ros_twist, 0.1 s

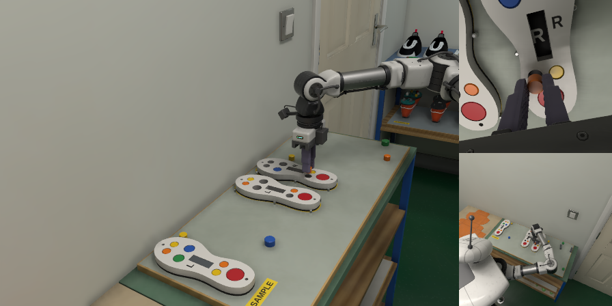R 677 137 70, -1 0 -100, 42 -91 0, 17. Base. Camera -97 833 623, 78 -45 -44, -53 -85 -5

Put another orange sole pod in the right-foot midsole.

twist: {linear: {x: -0.006, y: -0.001, z: -0.051}, angular: {x: 0.00, y: 0.00, z: 0.00}}
gripper: {position: 0.010}
cmd_vel: {linear: {x: 0.000, y: 0.000}, angular: {z: 0.00}}
